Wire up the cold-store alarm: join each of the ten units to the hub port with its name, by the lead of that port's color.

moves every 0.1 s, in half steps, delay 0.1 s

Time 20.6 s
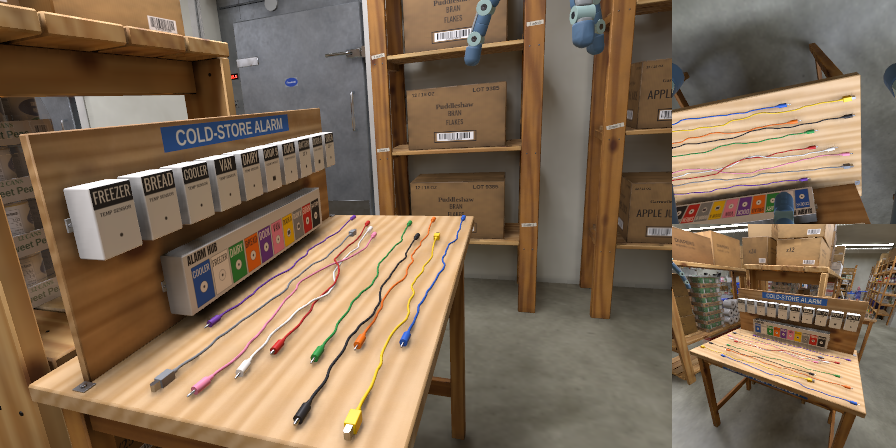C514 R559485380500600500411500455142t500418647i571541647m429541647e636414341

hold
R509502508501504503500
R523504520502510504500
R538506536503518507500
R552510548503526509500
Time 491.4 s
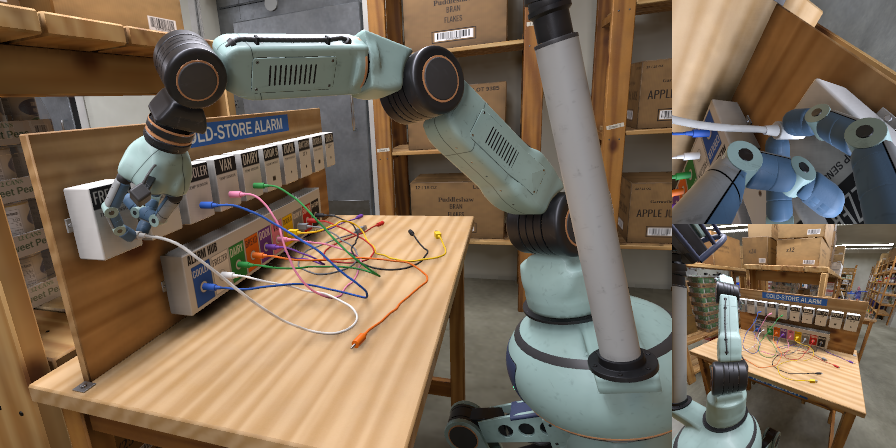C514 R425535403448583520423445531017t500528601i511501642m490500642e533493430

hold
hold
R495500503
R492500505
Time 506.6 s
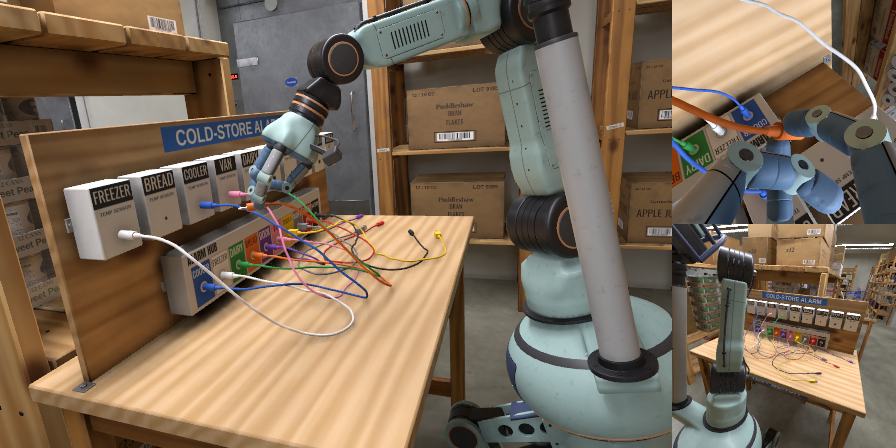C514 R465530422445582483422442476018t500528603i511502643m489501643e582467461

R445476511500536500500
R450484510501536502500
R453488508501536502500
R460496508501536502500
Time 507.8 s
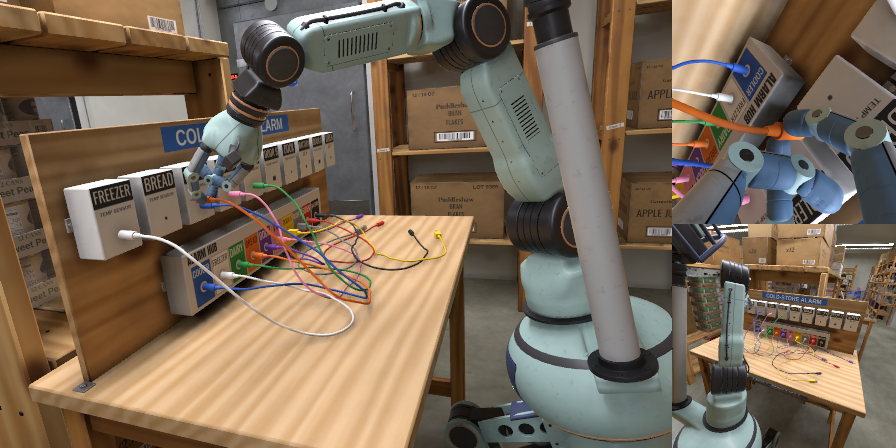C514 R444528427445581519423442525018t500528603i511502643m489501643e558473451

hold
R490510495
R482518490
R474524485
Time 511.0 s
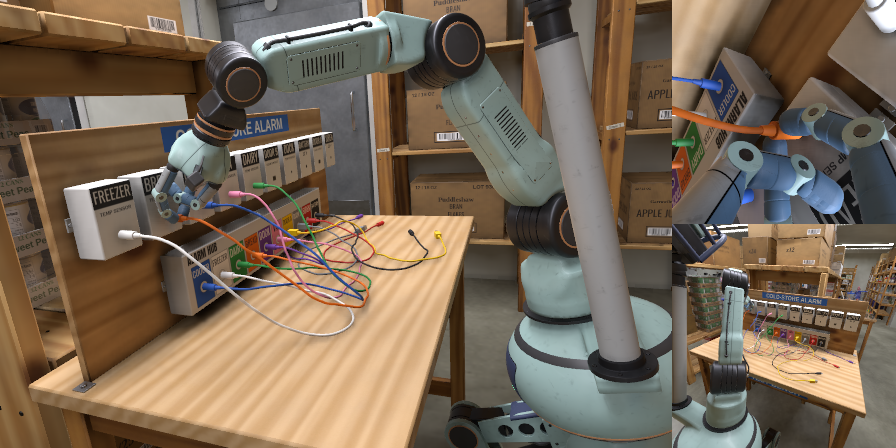C514 R431534425446582519422442526018t500528603i511499642m489499642e546480446

Ri502503500m498503500
Ri508505499m492505499
hold
Ri508505499m492505499
Ri509508503m491508503
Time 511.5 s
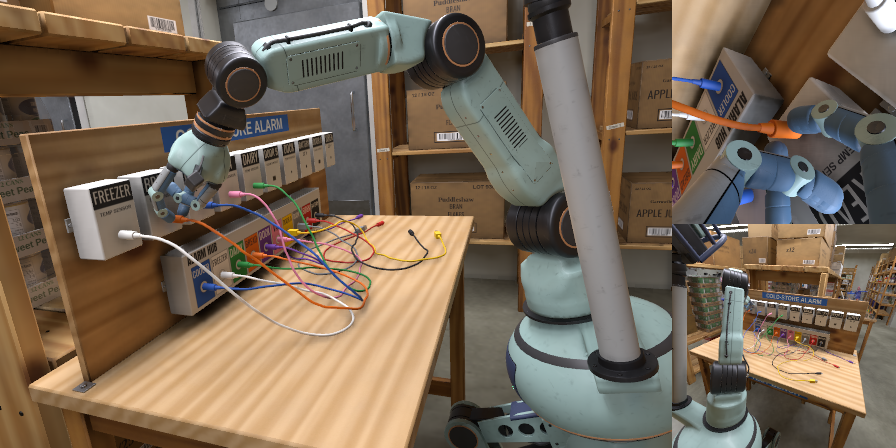C514 R431534425446582519422442526026t500528603i517503641m483503640e546480446

Rt500500498i504507505m496507505
Ri500505504m500505504
Ri498502503m502503503
Ri498501502m502501502
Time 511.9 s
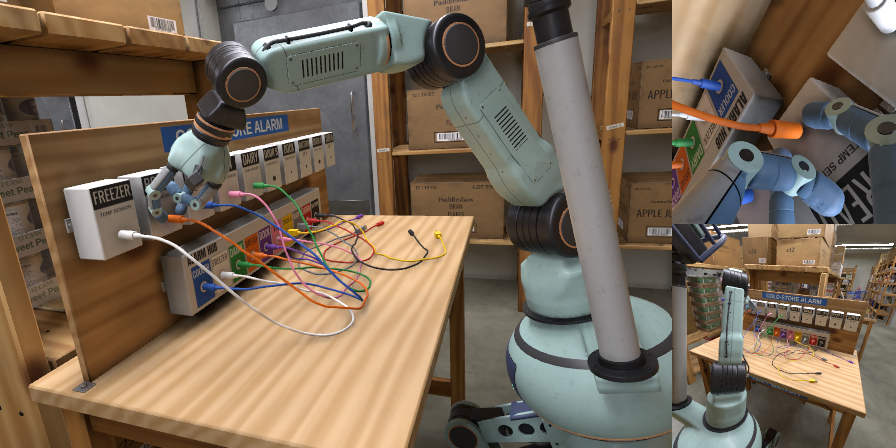C514 R431534425446582519422442526035t500528601i521511645m478510645e546480446

hold
Rt500500501m501500501
hold
R504502500t500499499
R522506493500502500500
R535510488501504502500t500499500
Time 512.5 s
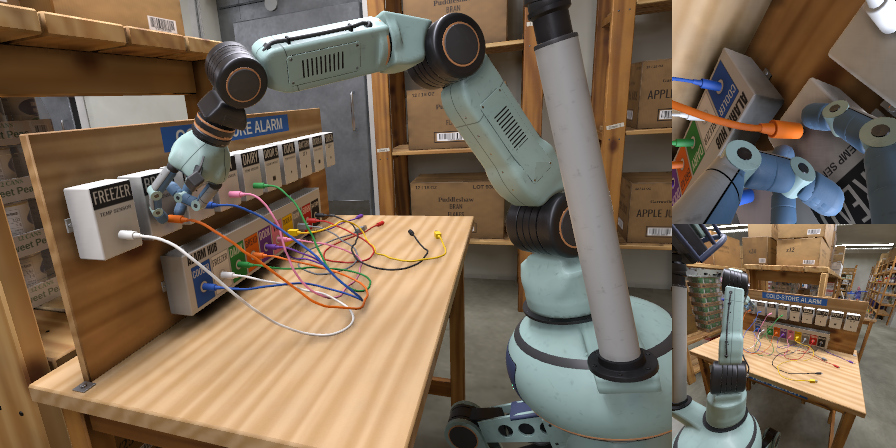C514 R432535425446582519422443526034t500528601i520511647m480511647e546480446

R525508491501504502500t500500501
R510504496t500501502
hold
hold
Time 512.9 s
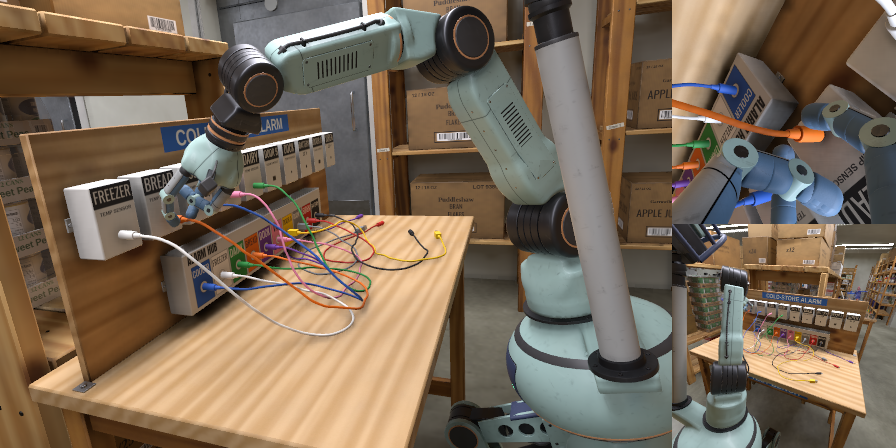C514 R437536424445581520424442528033t500528601i520511647m480511647e550478446

Ri497499501m503499501
Ri494497498m506497498
hold
Ri494497498m506497498
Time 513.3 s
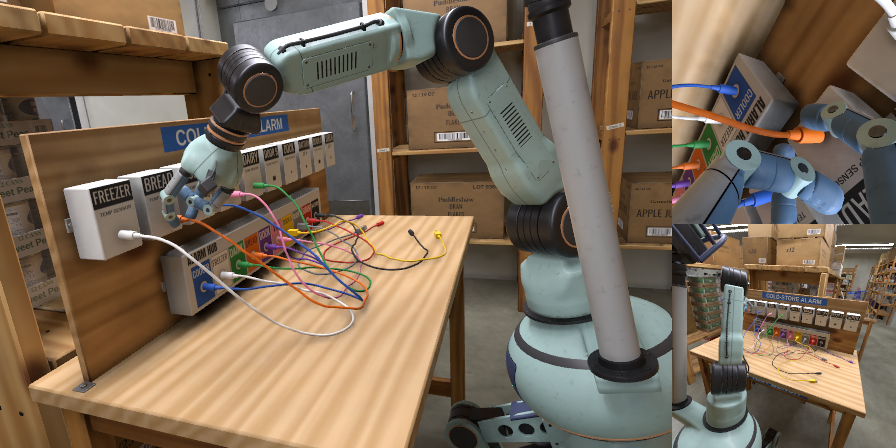C514 R437536424445581520424442528031t500528602i518510647m482510647e550478446

Ri494497497m506497497
Ri494497497m506497497
Ri495497497m505497497
Ri495497497m505497497
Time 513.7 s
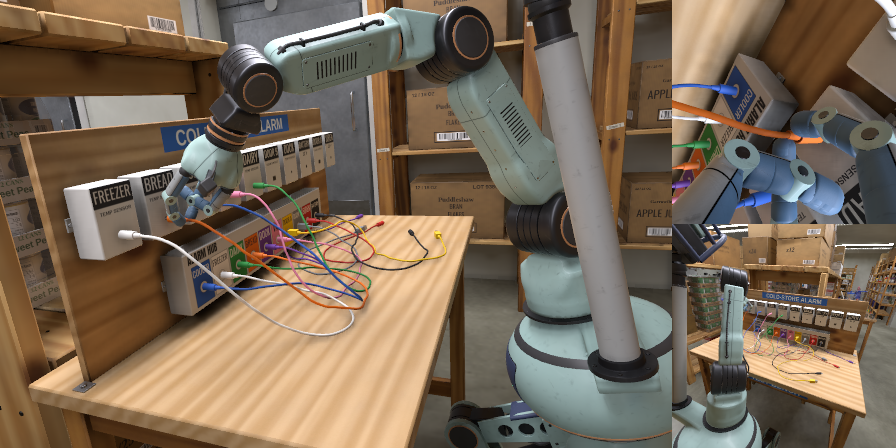C514 R437536424445581520423442528020t500529602i511507644m489506643e550478446

Ri495497497m505497497
Rt500500499i495497497m505497497
Ri495497497
Rt500499500
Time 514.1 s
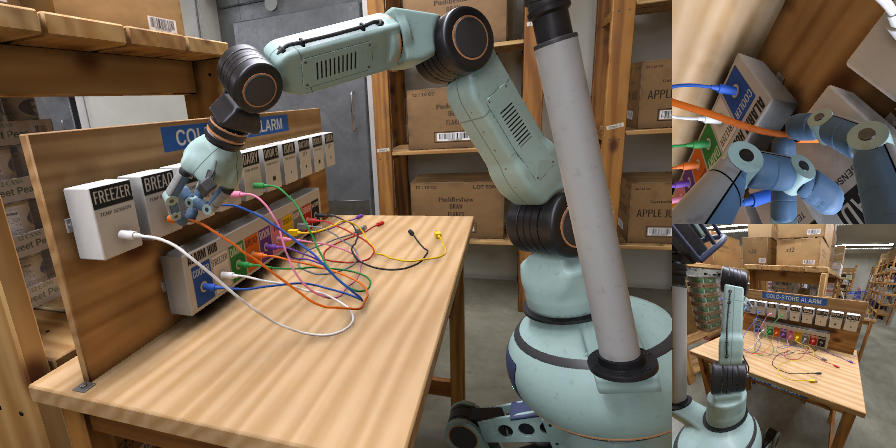C514 R436536424445581520424442528016t500528601i509505642m491505642e550478446

R500500500t500499499
R491496501
R480492506
R472492508t500500498i496500498m504501498
R467494511i497503500m503504500
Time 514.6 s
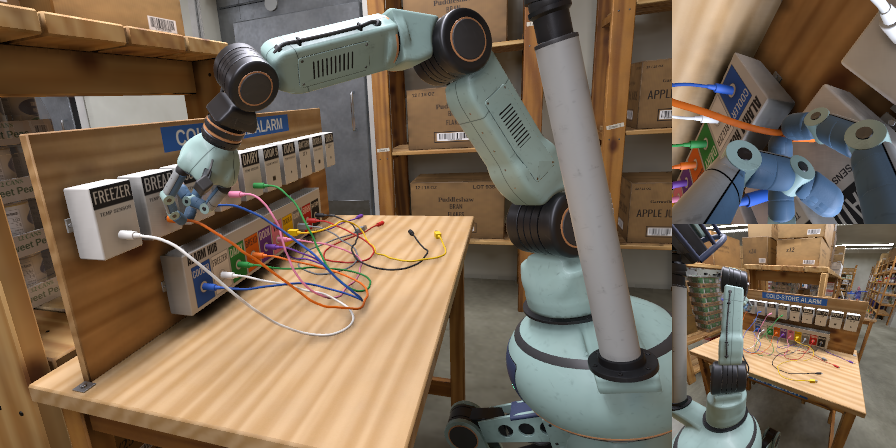C514 R435535424446582520423442528014t500527600i509501641m491501641e548479446

R463496516t500500499i499507502m501508502
R460496518
R468500513
R478504509t500500501
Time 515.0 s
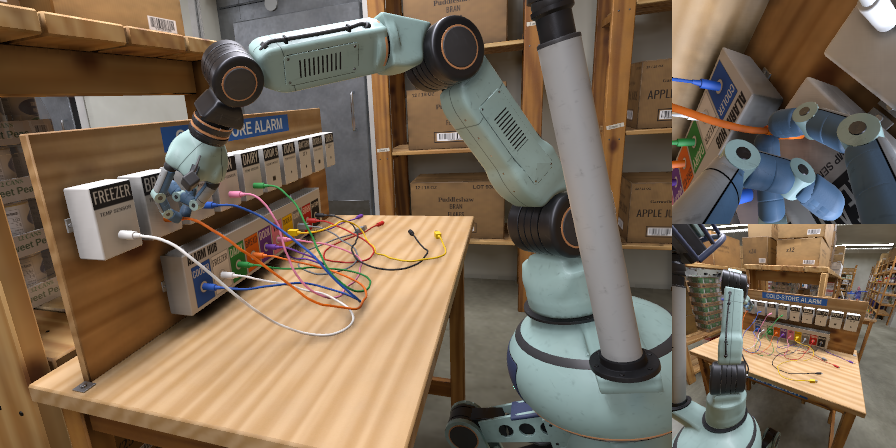C514 R430534425446582520423443528020t500527599i509491637m490490637e544482444

R493506504t500499499
R506506498
R514506496i500508503m501508503
R517506497t500500499i499504501m502504501
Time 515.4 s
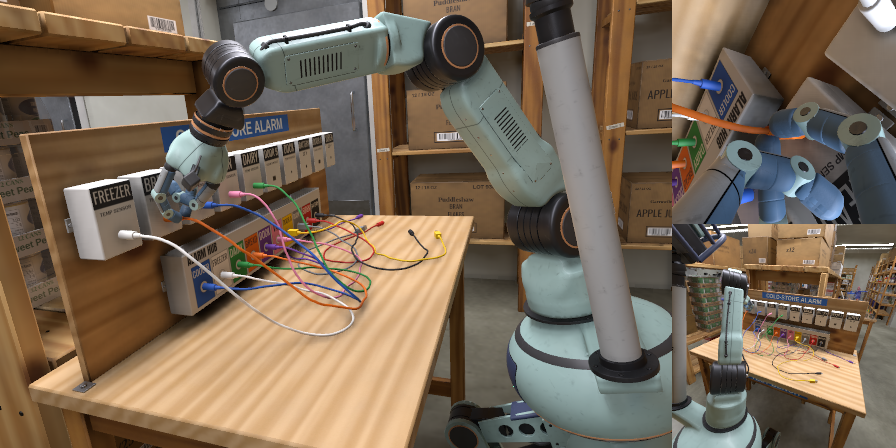C514 R431534425446582520423442528016t500527598i509495638m490494638e545481445

R512504497i497499499m503500499
hold
Rt500500501m502500499
Rt500501502i497501500m502502500
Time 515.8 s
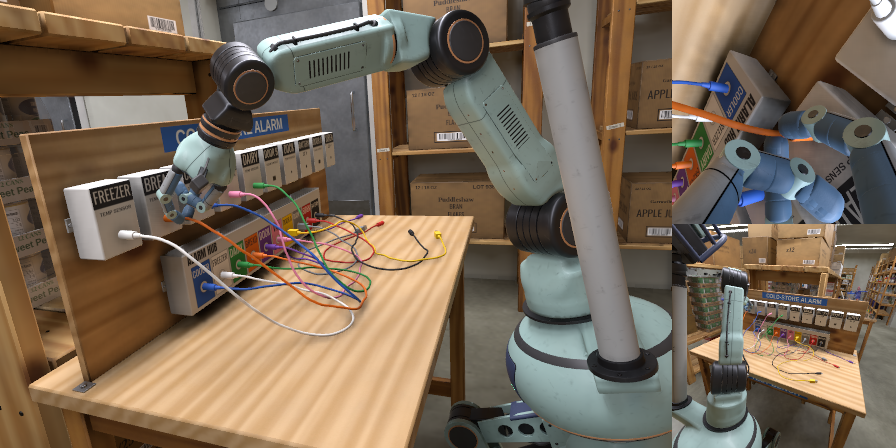C514 R434535424445581520424442528014t500527597i509499640m491499640e548479446

Ri504502501m496502501
Rt500501503i504502500m496502500
Rt500500501m496501499
Rt500499499i503503500m497503500
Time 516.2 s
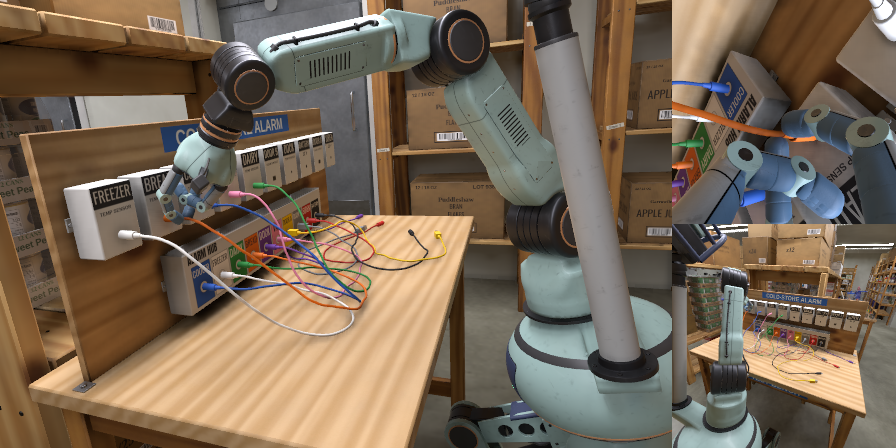C514 R434535424445581520423442528018t500528600i511501641m488501641e548479446

Rt500499499i506506503m494507504
Rt500499499i506508504m495508504
Rt500500498
Ri503505503m498504503
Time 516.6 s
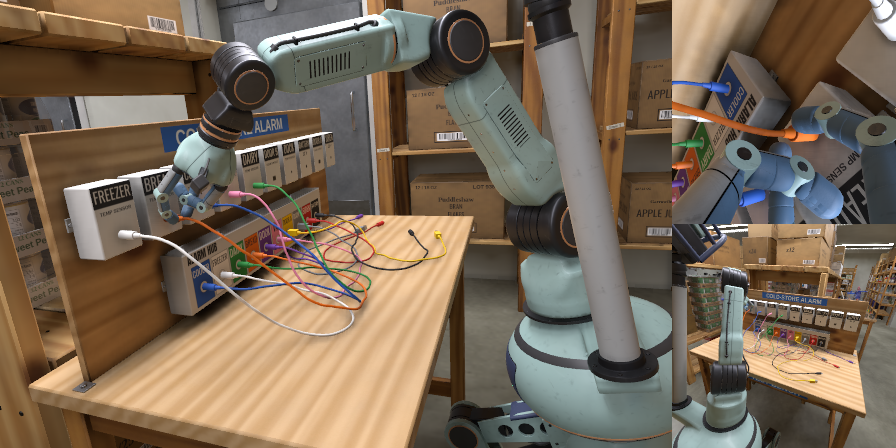C514 R434535424445581520423442528027t500527599i517507643m483507644e548479446

Rt500500499i502503502
Rt500500501i502502502m499502502
Rm499501501
Rt500501502
Rt500501502
R502496499t500501503
R508480497
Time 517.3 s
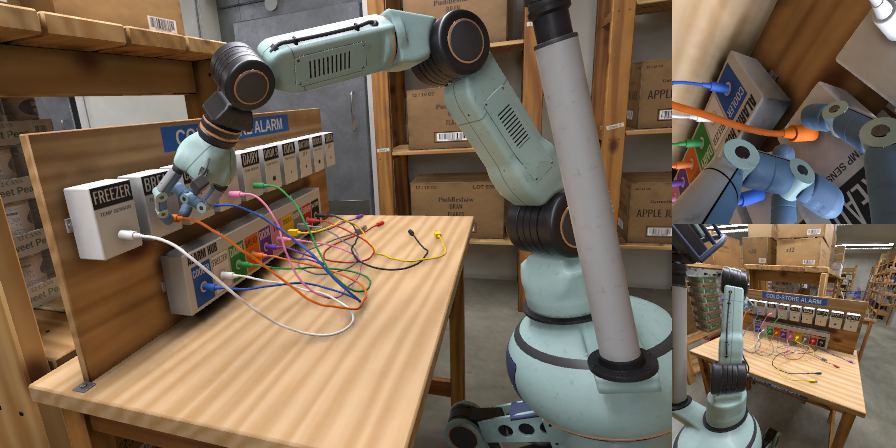C514 R434535424445581520423442528033t500528600i520511646m481511646e548479446

R520462494500502500500
R540460492498508501500t500500501
R556470491497518499500
R564480500497528499500
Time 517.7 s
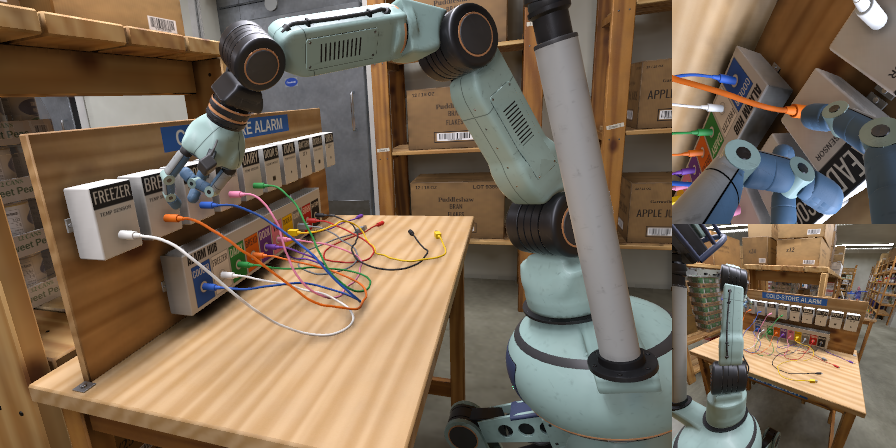C514 R440528423446581522425442531033t500528602i520511646m480511646e552477446

R567490512497534499500
R566500527496536498500
R567504538498536497500
R570508551498536497500
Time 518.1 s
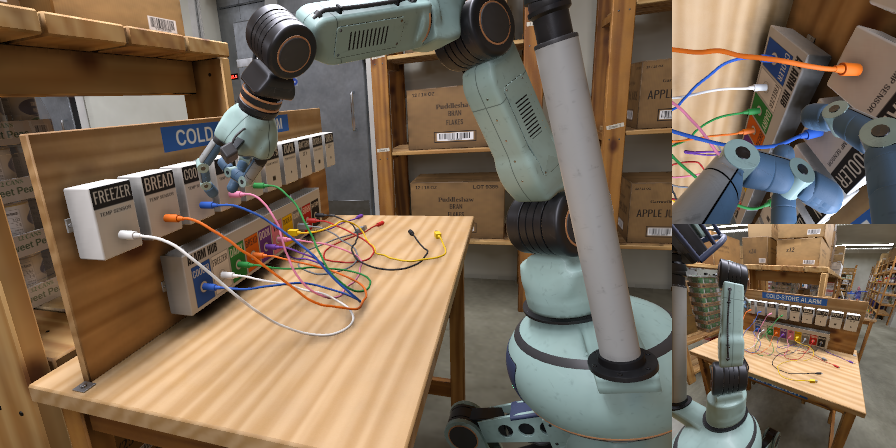C514 R455526427453582532435443551033t500528603i520511646m480511646e559473449

R572510561496538498500
R570514569496536498500
R569518575496536498500
R563518578498534497500
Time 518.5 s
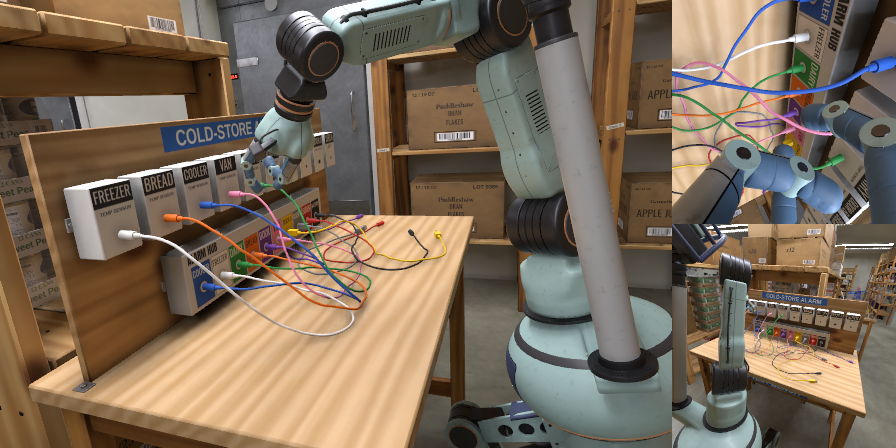C514 R471529441464584541451446568033t500528603i520511646m480511646e568470455

R561520582498534497500
R558522584497532499500
R557524587497532499500
R553524585499530498500
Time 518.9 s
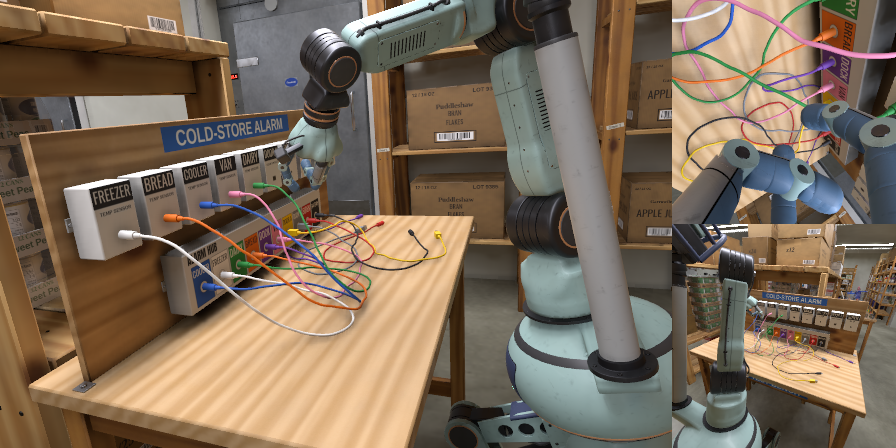C514 R484534459476585547469448579033t500528603i520511646m480511646e579467460

R552524586498530497500
R549526589498530497500
R547526589499528498500
R546528592497528499500
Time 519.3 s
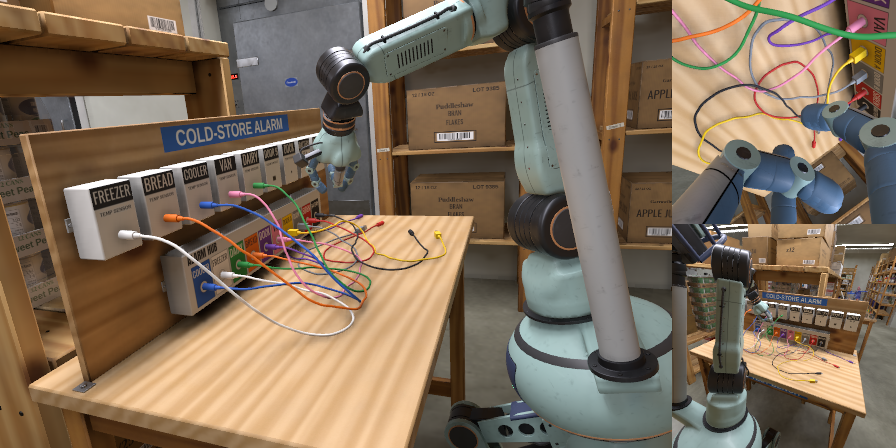C514 R496540479488586549487450585033t500528603i520511646m480511646e587466461

R543528591497528499500
R543528591499530498500
R542530592499530498500
R538532594499530498500
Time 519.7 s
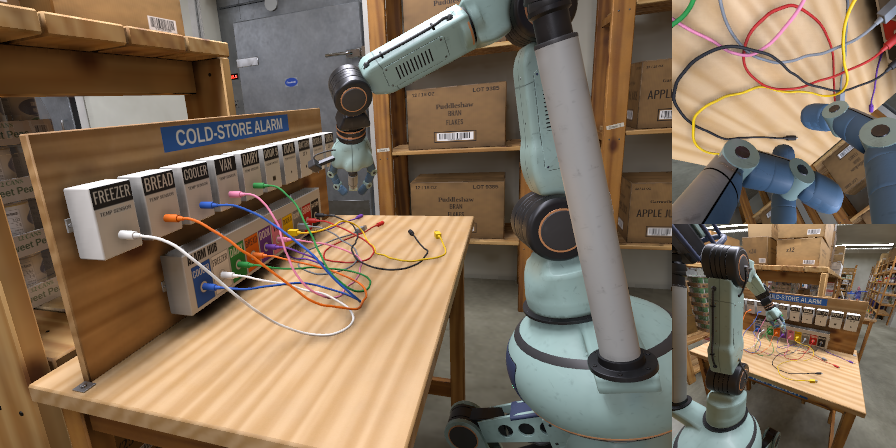C514 R506546498499587548506452587033t500528603i520511646m480511646e590466458

R535532594499530498500
R533532593499530498500
R533534597497532499500
R528534596497532499500
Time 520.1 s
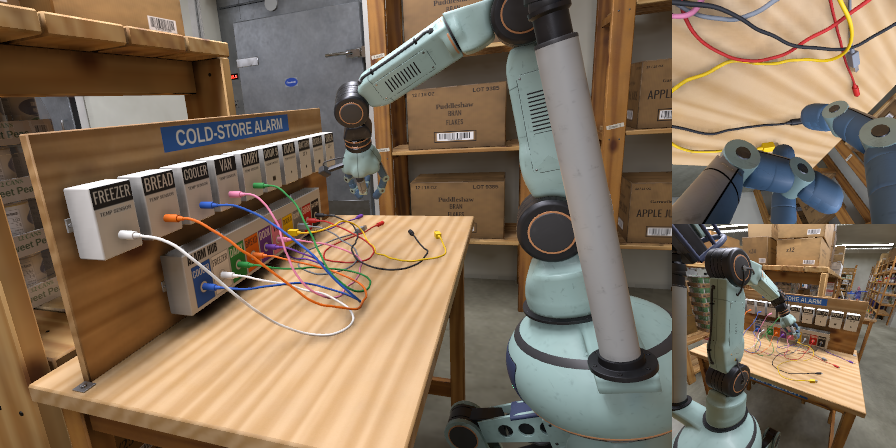C514 R514553519511588545525453585033t500528603i520511646m480511646e583466457

R525536596499532498500
R519538594499534498500
R516540594499536498500
R511540588499532498500
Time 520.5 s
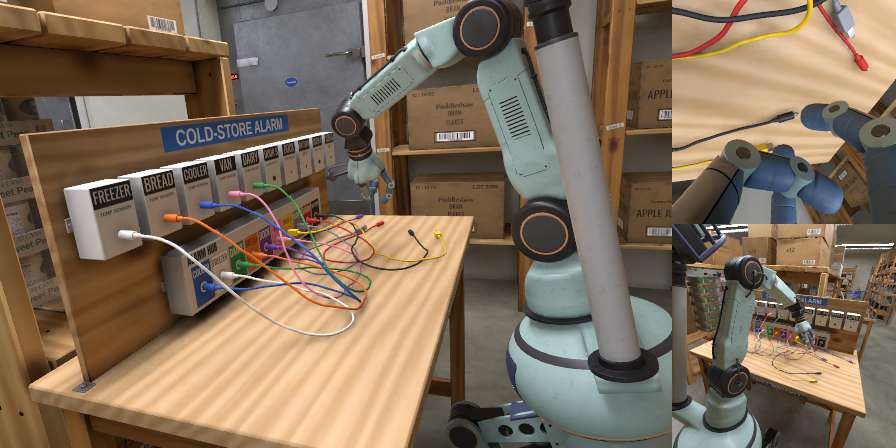C514 R520561540522590539546455577033t500528603i520511646m480511646e570470464

R505540582500526500500
R495540574500516500500
R487540565
R480534548
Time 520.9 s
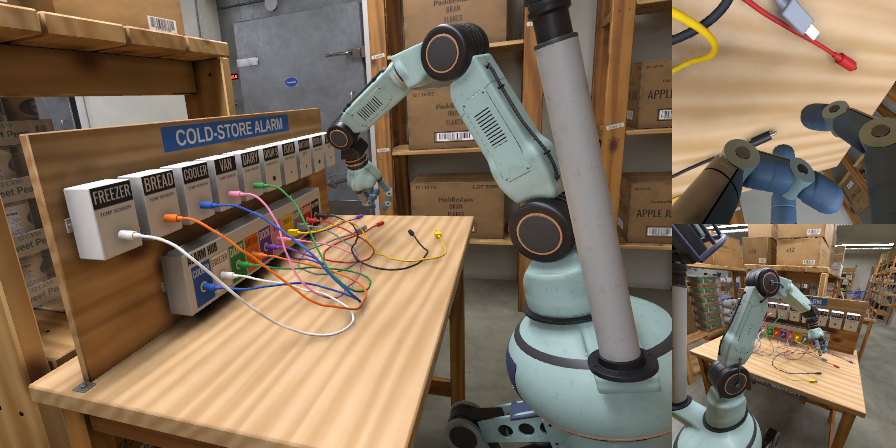C514 R521570557529590533558456569033t500528603i520511646m480511646e559477477

R478524526
R486512511
hold
R500500500
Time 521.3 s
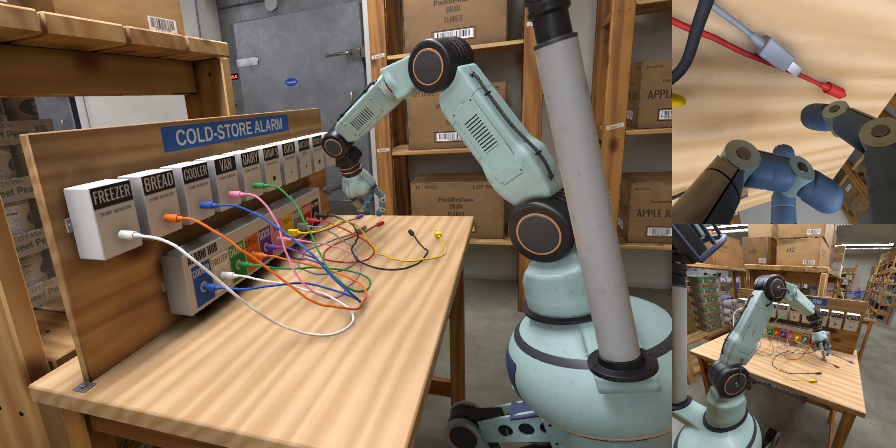C514 R518574562529590533558456569033t500528603i520511646m480511646e554482483

hold
R497502499
R489506502493502507500
R483514506485502514500
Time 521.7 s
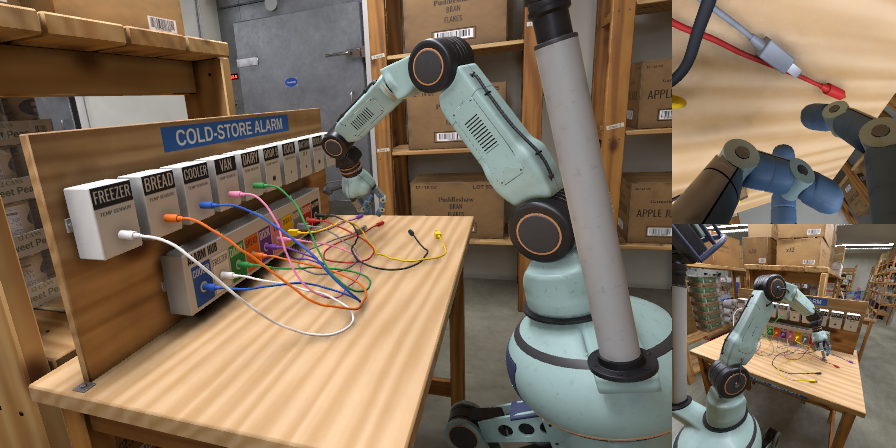C514 R517575562528590533558457569033t500528603i520511646m480511646e553482483

R478522509478504518500
R472526508475504520500
R472530508482504516500
R472532508490502511500
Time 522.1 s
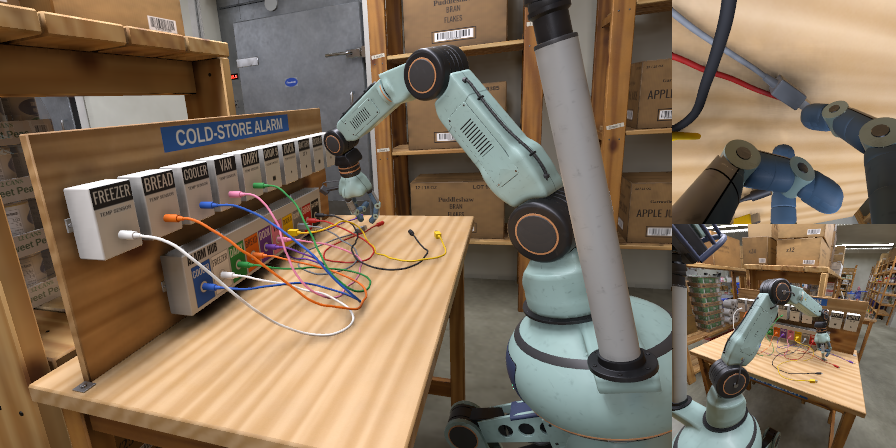C514 R511580563516597518564476573033t500528603i520511646m480511646e552485489

R482530505496500505500
R491522501
R498512501
hold
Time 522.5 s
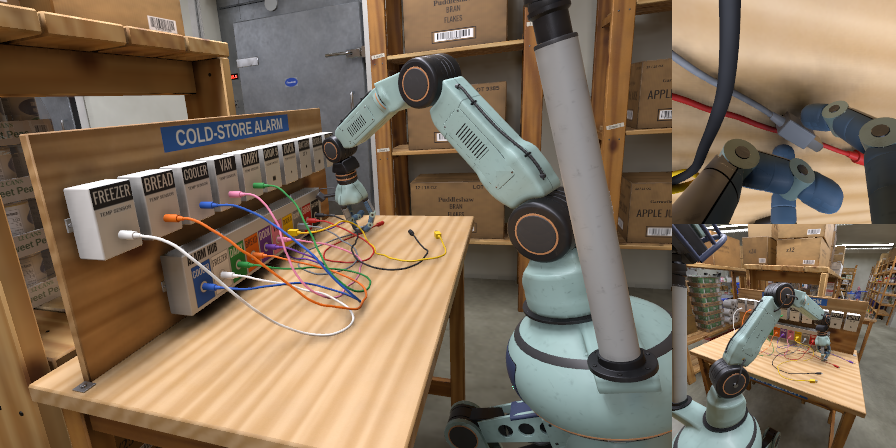C514 R508585564513598515566480573033t500528603i520511646m480511646e550489493

R500500500
hold
Ri495498501m505498501
Ri490494495m510495495
Ri490494495m510494495
Ri490494495m510494495
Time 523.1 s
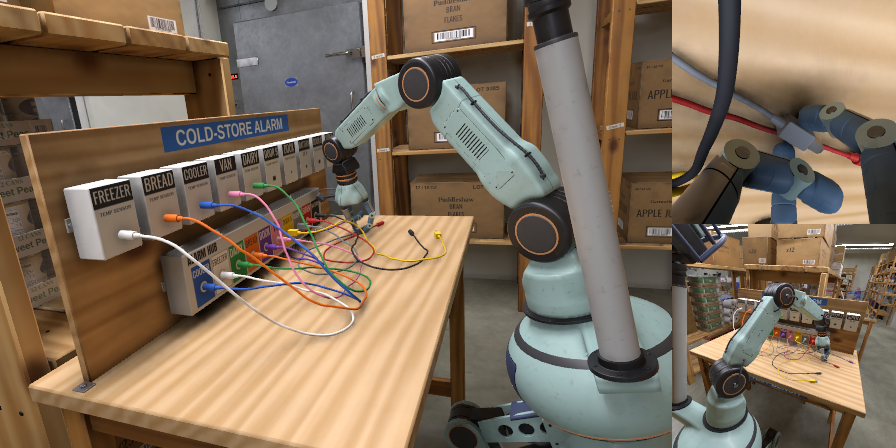C514 R508585564513598515566480573028t500528603i516509646m484509646e549489493

Ri490496495m510495495
Ri489498495m511497495
hold
Rm510499495
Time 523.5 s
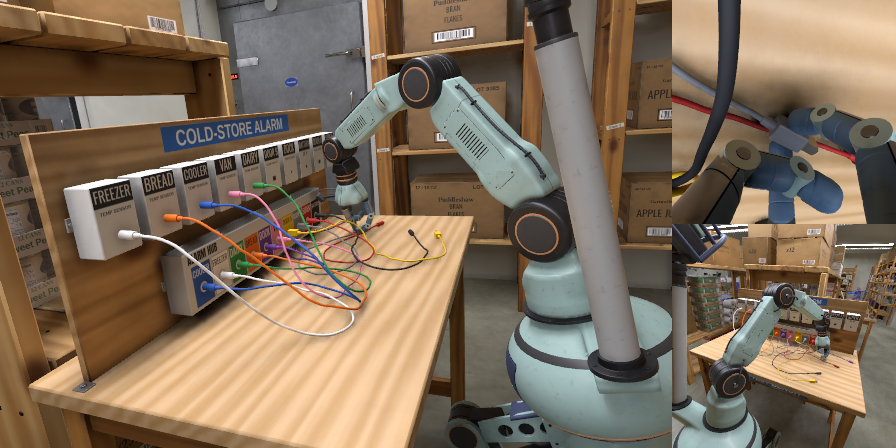C514 R508585564513598515566480573022t500528603i513505644m487505644e549489493

Rt500499498
hold
hold
hold
R502494511498492501500
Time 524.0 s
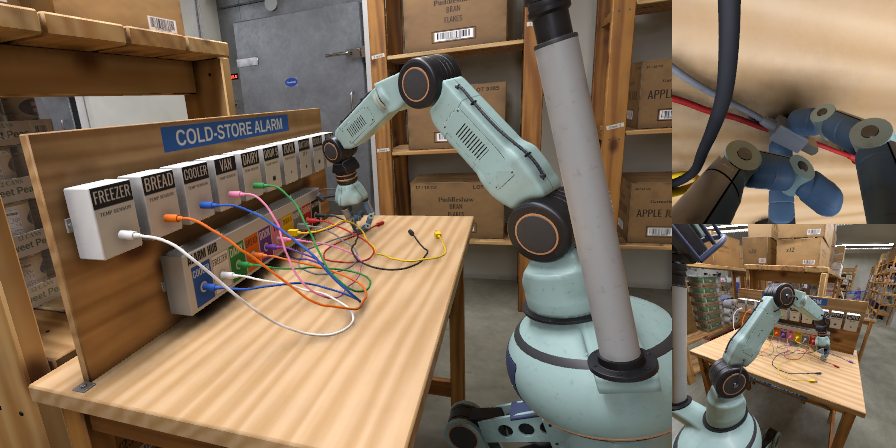C514 R508585564513598515566480573021t500527601i513505643m487505643e549489493

R505488523497484502500
R510488539497476502500
R513490551495472503500
R517494558494472502500
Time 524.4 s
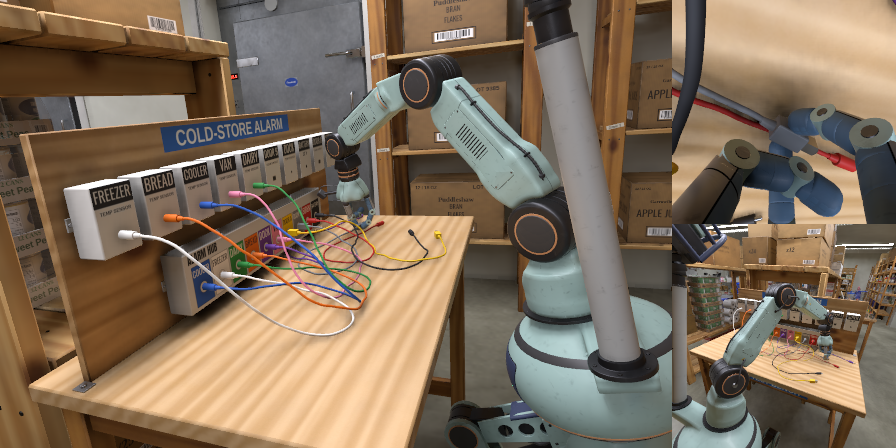C514 R509583569511598515557482580021t500527601i513504643m487505643e550490495

R520498561497474502500
R518502559497474502500
R518504559497474502500
R516510559497474502500
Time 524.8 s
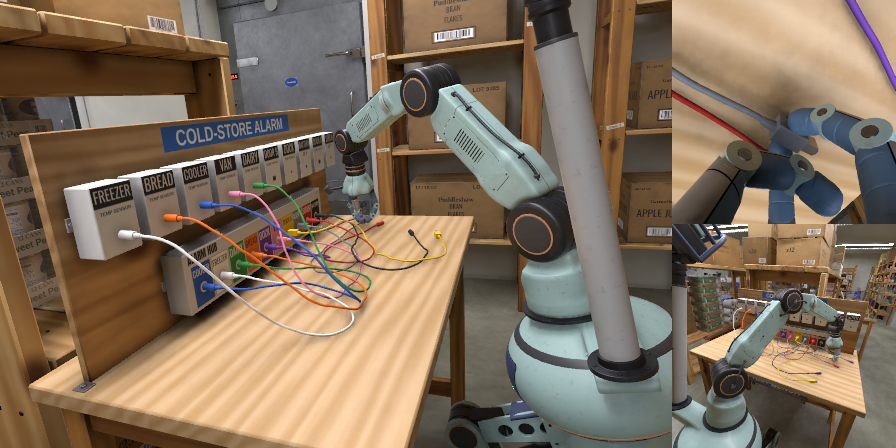C514 R513583581506599512540486591021t500527601i513504643m487505643e552494503

R516514556497472502500
R513514539497476502500
R508510524497482502500
R504506510498490501500
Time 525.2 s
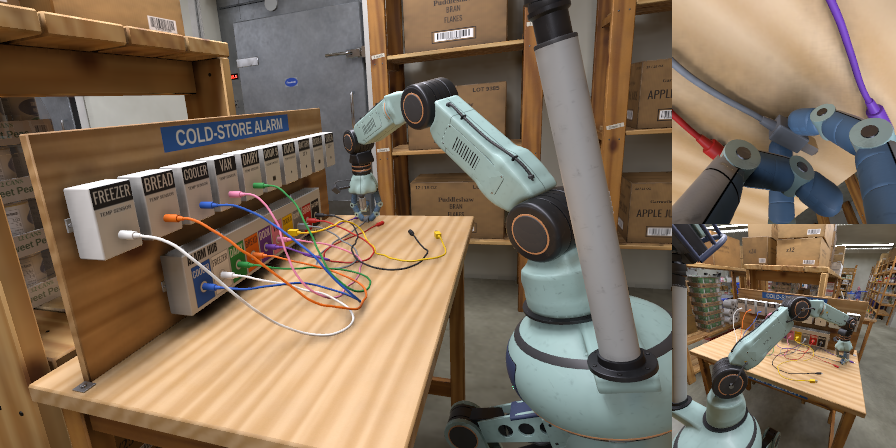C514 R516585593503599510522489597021t500527601i513505643m487505643e553501511

hold
hold
hold
Rt500500497i505503499m495503499
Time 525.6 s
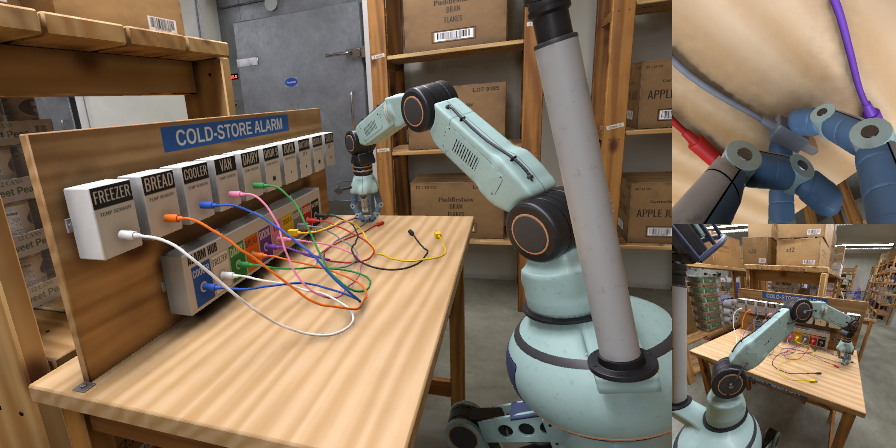C514 R516586594502600510517490598021t500527601i513505643m487505643e553502513

hold
Rt500500498
Ri505503499m496503499
Rt500500501i505504502m495504502
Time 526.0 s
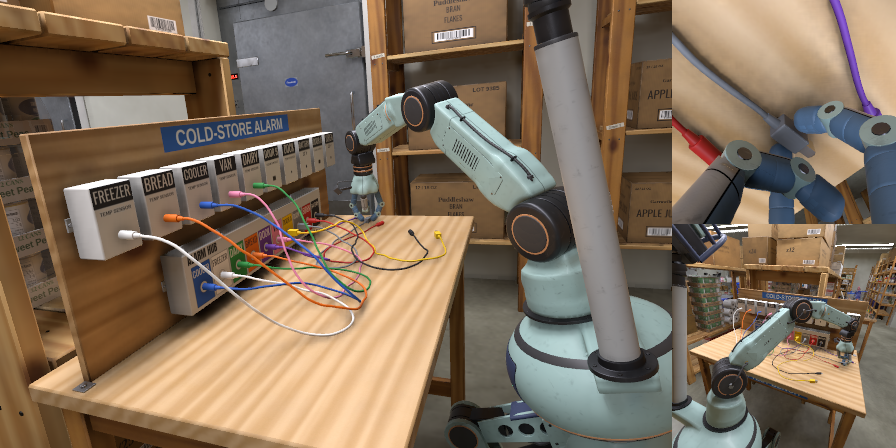C514 R516586594502600510517490598027t500527598i517507642m483507642e553502513

Ri502503503m498503503
Rt500500502i499502502m501502502
Rt500501502i498501502m502501502
Rt500501503i499501502m500501502
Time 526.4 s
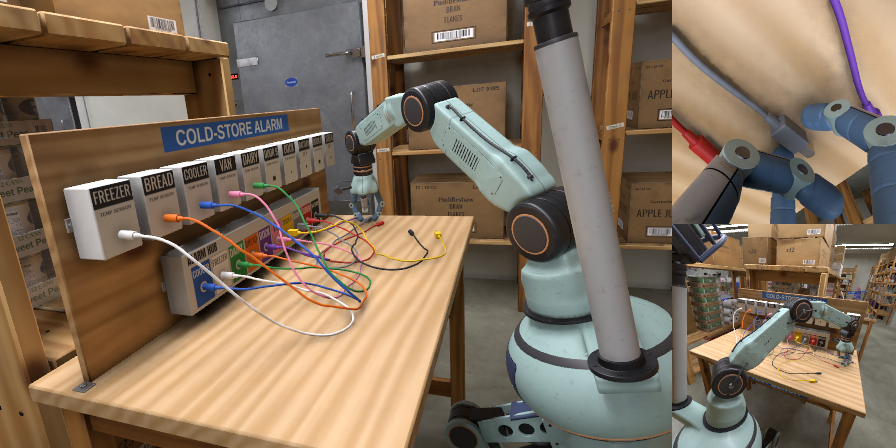C514 R516586594502600510518490598032t500527599i520511645m480511645e553502512

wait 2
Rm500500501
R500500500502500499500i501501501
R499502498510504496500
R498502497518508495500i502501501
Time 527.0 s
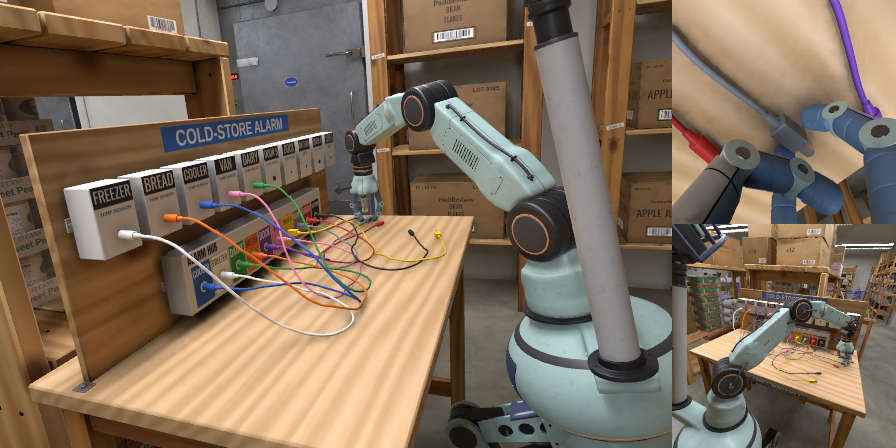C514 R516586594502599510517490598033t500528602i519511646m480511647e553502512

R498504494524510492500
R497504492528512492500
R497504492531512490500i502502501
R497504492531512490500i501502501
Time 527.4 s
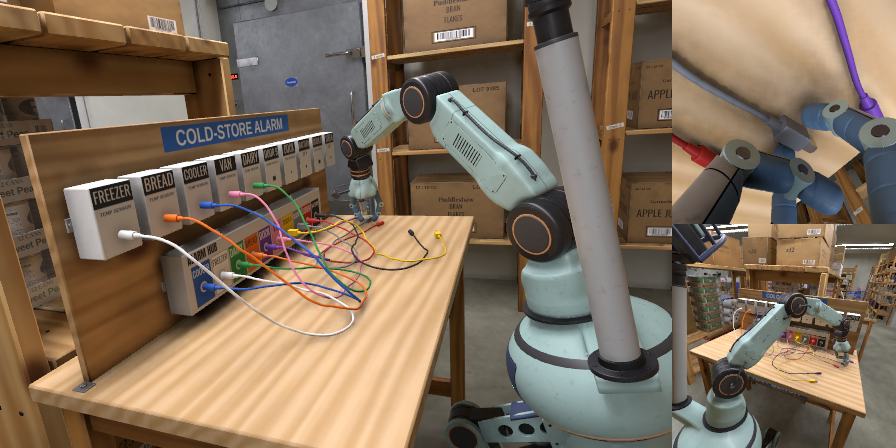C514 R516586593508596526524472593034t500528602i520511647m480511647e552497506

R496504493531512490500i500501500m500500499
R496502493530512491500i499499499
R497502495528512492500i498498498
R498502494524510492500i499499499
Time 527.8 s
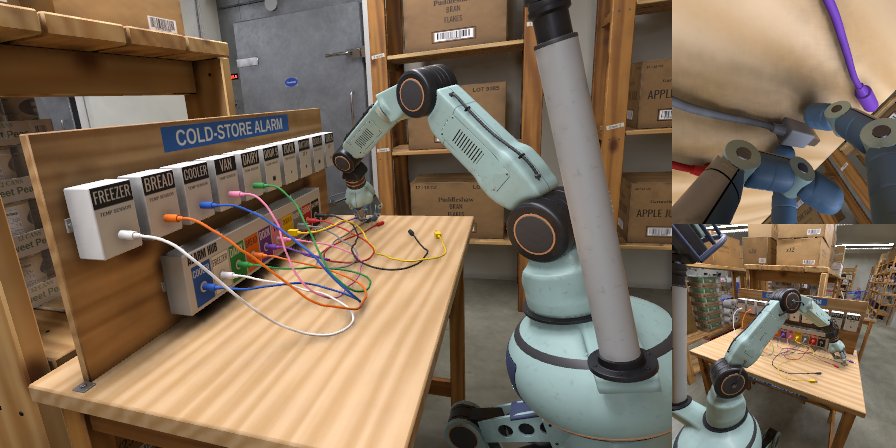C514 R516587592518587546529450582034t500528602i521513647m480511646e549494499

R497504495517506494500
R497504495511504498500
R498502497504502500500
R500500500
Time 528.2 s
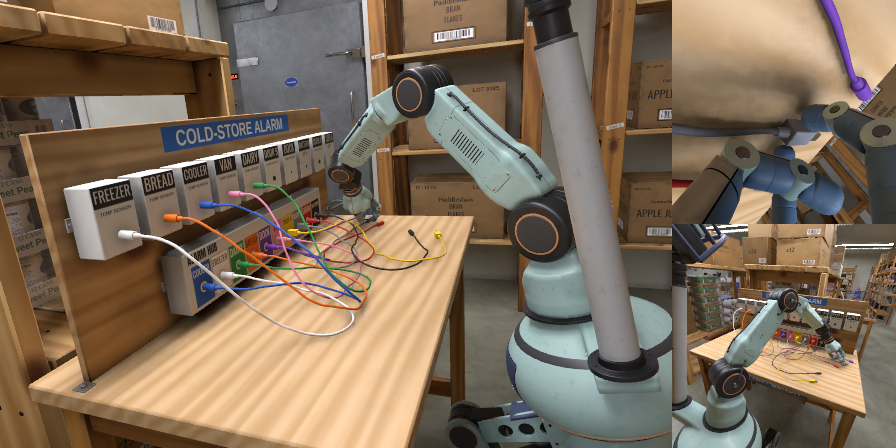C514 R515587591524579556531439572033t500528602i519511646m480511646e546494497

hold
hold
Ri491494500m509495500
Ri479487489m522488489
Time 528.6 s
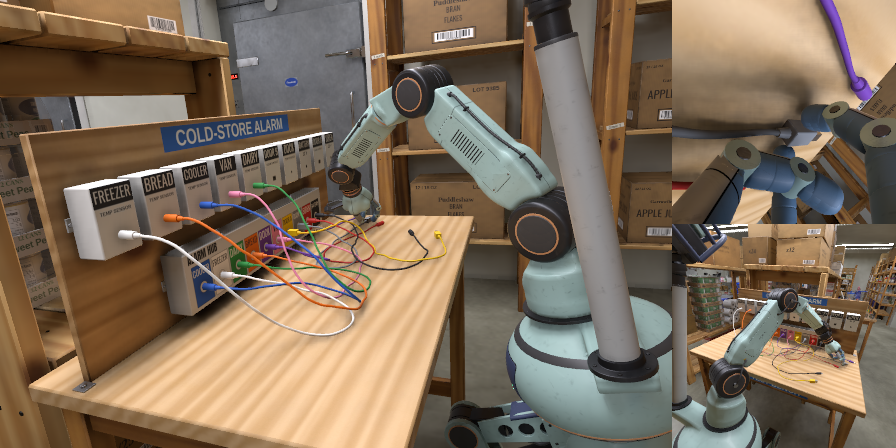C514 R515587591524579557531438572033t500528602i519511646m480511646e546494497

Ri478487488m522487488
Ri477487484m523487484
Ri476491483m524491483
Ri475494483m525494483
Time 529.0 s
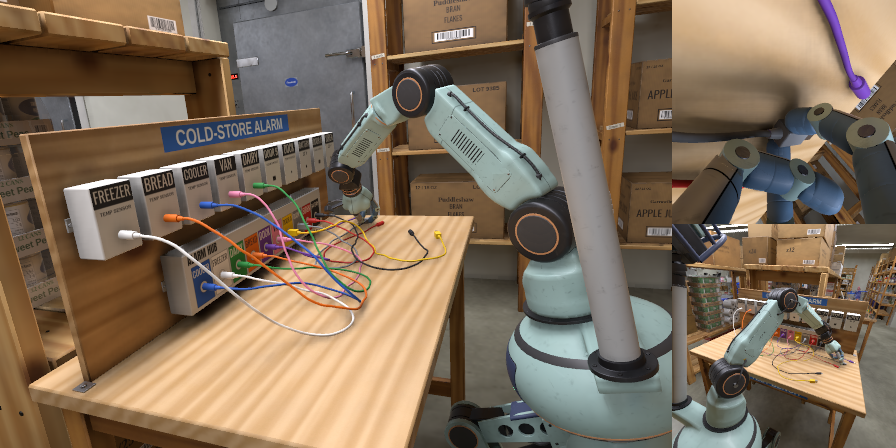C514 R515587591524578557531438572020t500528602i512502643m487502643e546494497

Ri475496484
Rm525496484
hold
hold
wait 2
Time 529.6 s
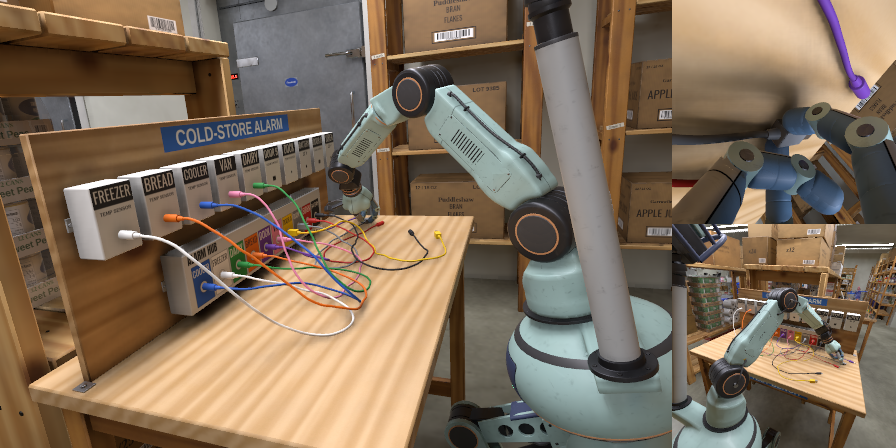C514 R515587591524578557531438572019t500528602i512501642m488501643e546494497

R507484493
R513462483
R512444462
R503438444499498503500
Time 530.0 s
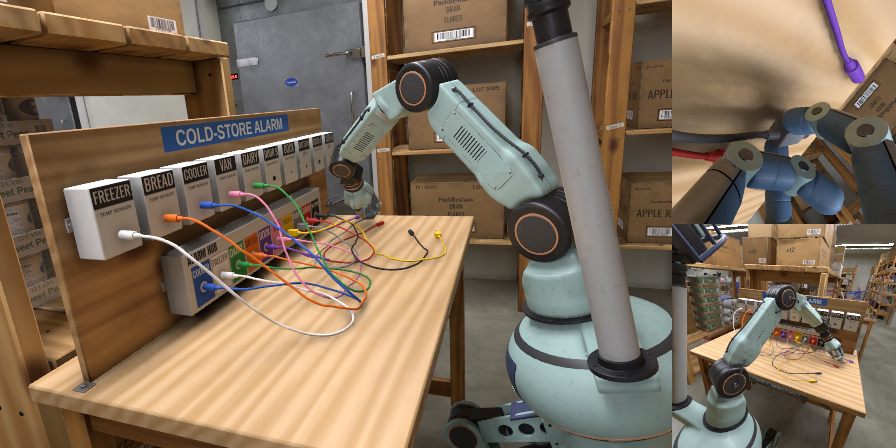C514 R517581589524579557531438572019t500528602i512500642m488501642e548491495

R497442436496490512500
R493452436489484521500
R491456433487480525500
R486456429487478527500
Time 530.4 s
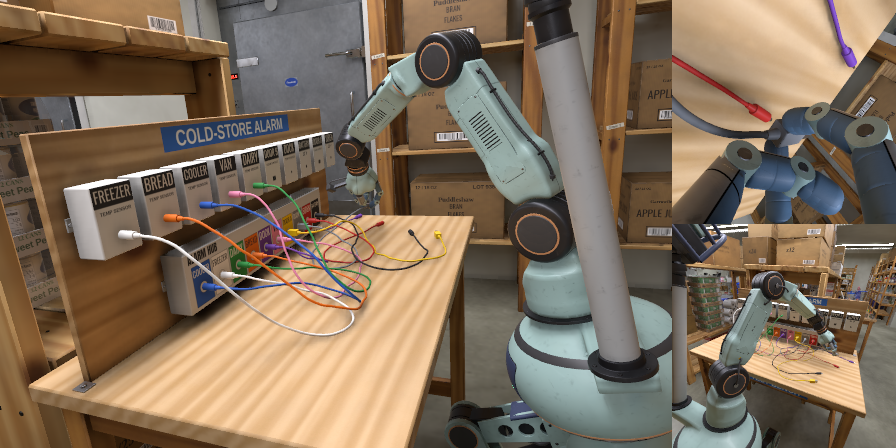C514 R516570575510583555531445577019t500528602i512500642m488501642e557480482

R483456424488478529500
R479456421488480529500
R475456416487480527500
R474458414487478527500
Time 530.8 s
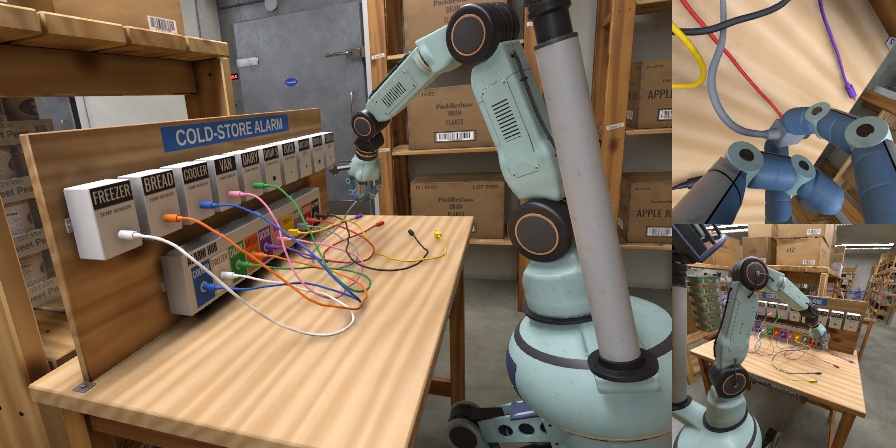C514 R511560558484587548528458586019t500528602i512500642m488501642e569471468

R472460414487478527500
R471460412487478527500
R469464413487478527500
R467466414487478527500
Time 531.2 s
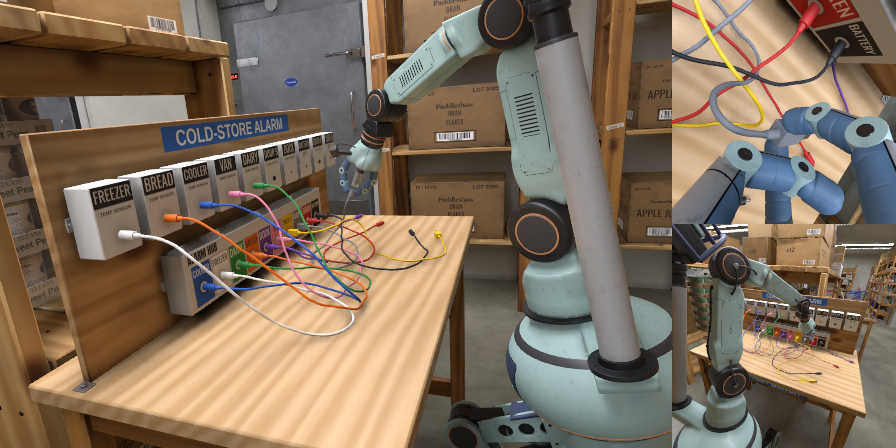C514 R504551538460584536521470593019t500528602i512500642m488501642e580467455

R467466417487478527500
R465466418488478529500
R465468425488478529500
R465472430488476529500
